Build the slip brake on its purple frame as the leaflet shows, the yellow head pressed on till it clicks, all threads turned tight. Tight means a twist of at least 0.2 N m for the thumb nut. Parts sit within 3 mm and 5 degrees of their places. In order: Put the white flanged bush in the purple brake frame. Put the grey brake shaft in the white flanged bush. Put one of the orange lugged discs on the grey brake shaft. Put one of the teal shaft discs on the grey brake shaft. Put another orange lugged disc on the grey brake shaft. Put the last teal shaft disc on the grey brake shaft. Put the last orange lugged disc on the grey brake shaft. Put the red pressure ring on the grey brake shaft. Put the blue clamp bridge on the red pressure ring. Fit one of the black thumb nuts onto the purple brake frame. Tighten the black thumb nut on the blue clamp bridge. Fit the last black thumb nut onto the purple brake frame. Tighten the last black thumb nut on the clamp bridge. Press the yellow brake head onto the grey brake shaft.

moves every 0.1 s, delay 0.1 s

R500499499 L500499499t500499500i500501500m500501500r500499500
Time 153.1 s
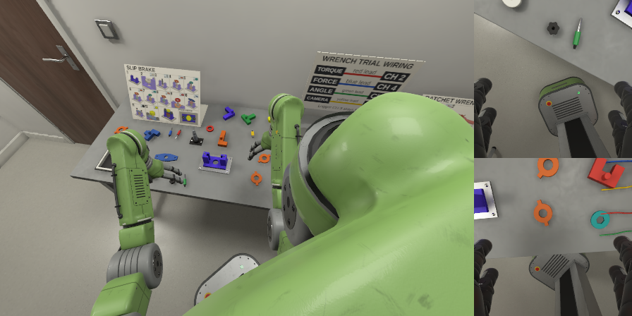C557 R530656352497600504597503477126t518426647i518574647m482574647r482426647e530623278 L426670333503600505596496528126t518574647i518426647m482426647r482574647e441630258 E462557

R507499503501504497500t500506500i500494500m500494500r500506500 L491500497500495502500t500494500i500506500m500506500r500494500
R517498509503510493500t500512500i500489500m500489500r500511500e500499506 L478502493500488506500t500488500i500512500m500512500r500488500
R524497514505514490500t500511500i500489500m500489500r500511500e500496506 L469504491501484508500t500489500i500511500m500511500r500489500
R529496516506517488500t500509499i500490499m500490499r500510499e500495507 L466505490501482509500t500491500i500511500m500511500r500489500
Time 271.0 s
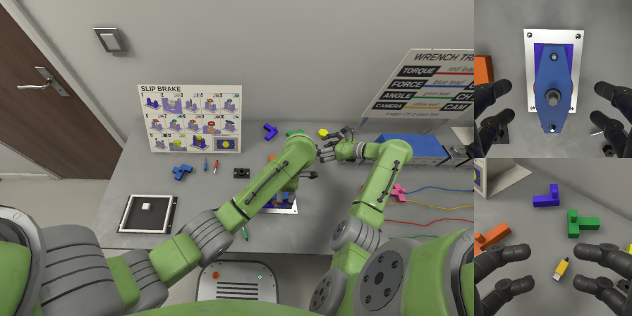C557 R582660369447562557574500568040t519472630i518527630m482528630r482473631e569623271 L538664321500600500497500400097t519556646i518443646m482443646r482557646e481622273 E502557

Lt500512499i500488499m500488499r500512499
Lt500505499i500494499r500506499
hold
hold
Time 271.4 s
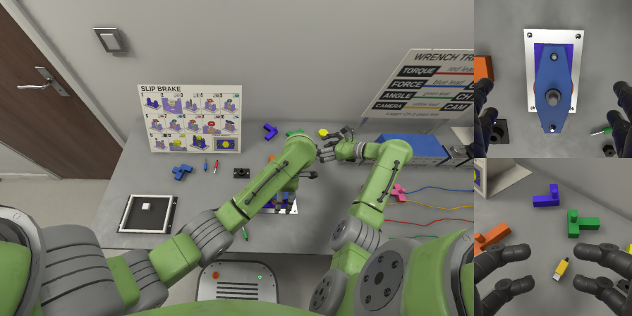C557 R582660369447562557574500568040t519472630i518527630m482528630r482473631e569623271 L538664321500600500497500400126t519573646i518427647m482427647r482573646e481622273 E502557

L503492502500501499500t500495500i500503500m500503500r500497500
L507484506500502499500t500487500i500509500m500509500r500491500
L512475511500504500500t500488500i500512500m500512500r500488500
Re501501501 L517468515500505500500t500491500i500511500m500511500r500488500e519467517
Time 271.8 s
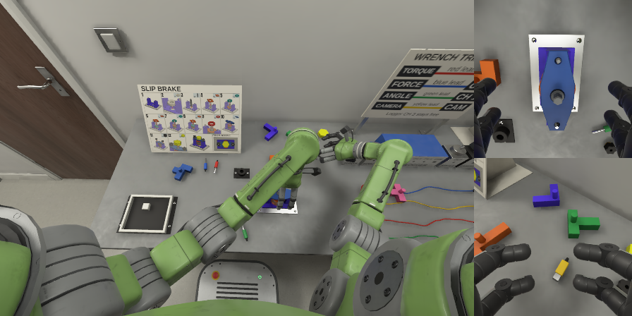C557 R582660369447562557574500568040t519472630i518527630m482528630r482473631e569623271 L540660323500600499495499400115t519564647i518433647m482434647r482567647e482620275 E502557

Re501502501 L521461520500505500500t500494500i500511500m500511500r500488500e523457520
L523457523500506500500t500496500i500511500m500511500r500488500
L522456523501506500500t500496500i500511500m500511500r500488500
L519457521501506499500t500494500i500511500m500511500r500488500
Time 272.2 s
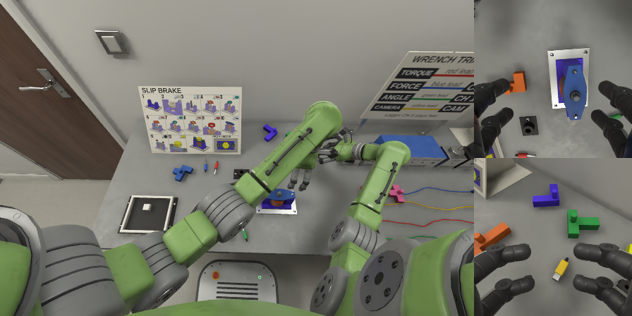C557 R582662369447562557574500568040t519472630i518527630m482528630r482473631e569625271 L550645332500600499486499401093t519556647i518447647m482448647r482552647e492605283 E502557

L512463518501507499500t500492500i500511500m500512500r500488500
L504472515501507499500t500491500i500511500m500512500r500488500
L495488512500507500500t500491500i500512500m500512500r500488500
L487503510500508500500t500491500i500512500m500512500r500488500
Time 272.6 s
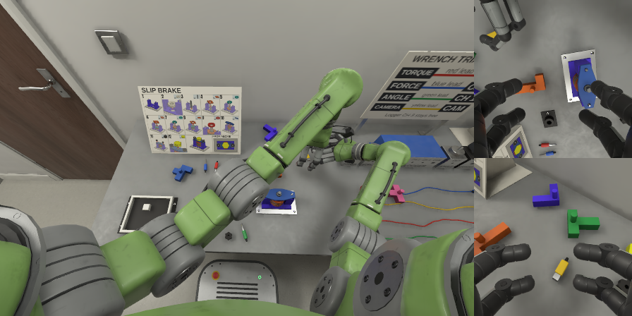C557 R582662369447562557574500568040t519472630i518527630m482528630r482473631e568625271 L554631340500600499476499403070t519546647i518460647m482462647r482537647e499592291 E502557

L479519507501509500500t500492500i500511500m500505500r500495500
L472529502501509499500t500489500i500506500m500505500r500495500
L465534493500508499500t500488500i500504500m500504500
L460535484500507500500t500498500i500506499m500506499r500494499
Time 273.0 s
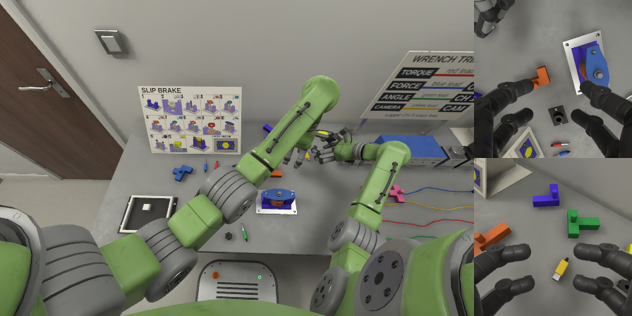C557 R582662369447562557574500568040t519472630i518527630m482528630r482473631e568625270 L545640343500600500464500407046t519534647i518472647m482470647r482528647e494598291 E502557

L459533475500506501500t500496498i500511497m500511497r500490497
L459530470500505501500t500498500i500501500m500501500r500499500
L460527467500504501500t500494499i500502499m500503499r500497499
L461525464499503501500t500498500i500494501m500495501r500505501
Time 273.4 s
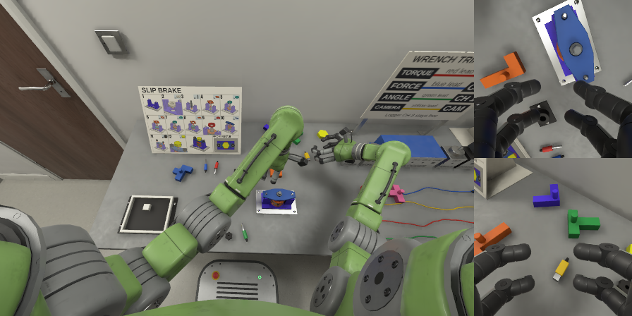C557 R582662369447562557574500568040t519472630i518527630m482528630r482473631e569625271 L528654332501600501455501410035t519529646i518478646m482477646r482522646e479614280 E502557

L461523462499503501500t500499501m500496501
L461521461499503501500
L461520460499503501500r500502501
L462520459499502501500
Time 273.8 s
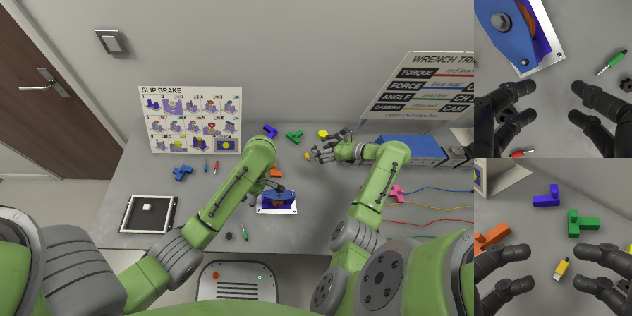C557 R582662369447562557574500568040t519472630i518527630m482528630r482473631e569625271 L511664316501600500451501413037t519527647i518474646m482473647r482526646e464624263 E502557

L464519459499502501500
L466517461499502501500
L471515467500502500500
L476512473
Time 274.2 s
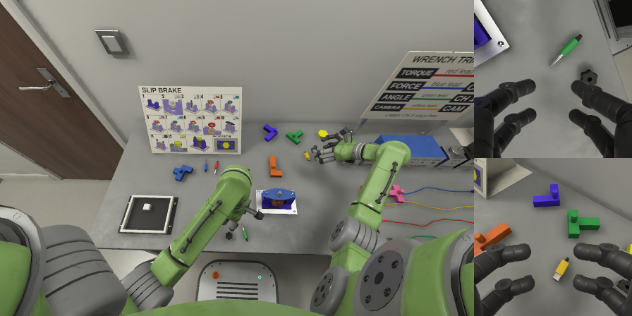C557 R582662369447562557574500568040t519472630i518527630m482528630r482473631e569625271 L496671300500600500448501415037t519527647i518473646m482473647r482527647e448629246 E502557

L480510477499501501500
L483508481499501501500
L490505489
L496502495
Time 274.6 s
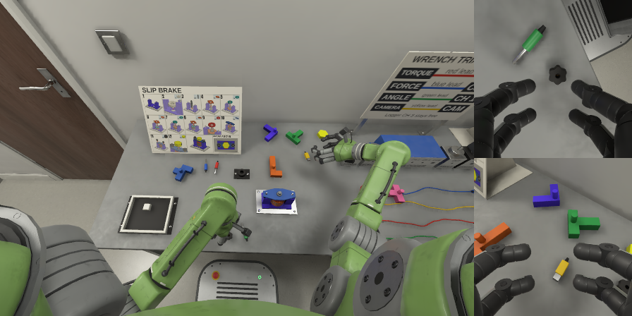C557 R582662369447562557574500568040t519472630i518527630m482528630r482473631e569625271 L488675291500600500447500415037t519527647i518473646m482473647r482527647e439629235 E502557

hold
hold
L499507499
L499515499
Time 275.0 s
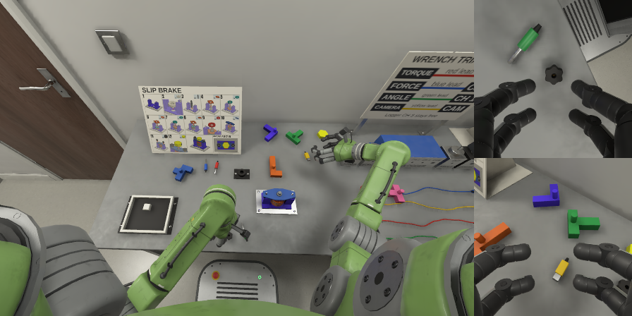C557 R582662369447562557574500568040t519472630i518527630m482528630r482473631e569625271 L488676291500600500447500415037t519527647i518473646m482473647r482527647e438629234 E502557

L498521499
Re500501500 L499522499e499503498
L499519499500500500500
L499514499
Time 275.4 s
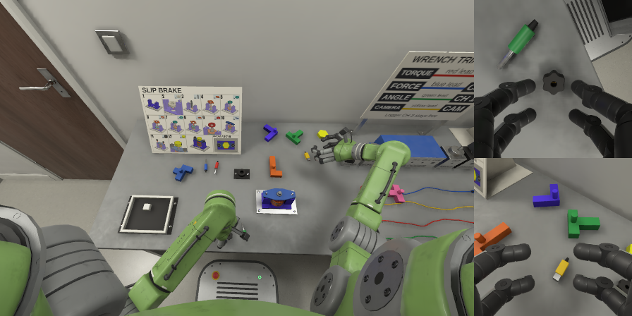C557 R582662369447562558574500568040t519472630i518527630m482528630r482473631e569626271 L488685291500600500447499415037t519527647i518473646m482473647r482527647e438632233 E502557

L499507499
hold
hold
Lt500496499i500502500m500503500r500497500
Lt500494499i500508500m500508500r500491500
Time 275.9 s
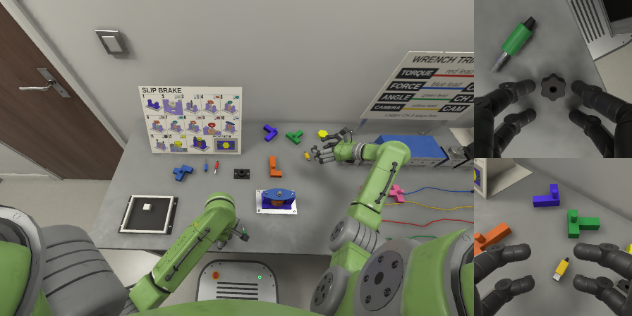C557 R582662369447562557574500568040t519472630i518527630m482528630r482473631e569626271 L487688291500600500447500415037t519527647i518473646m482473647r482527647e437632233 E502557

Lt500494500i500510500m500510500r500495500
Lt500495500i500504500m500505500r500494500
Lt500498500i500499500m500504500r500495500
Lt500496498i500506498m500505498r500493498
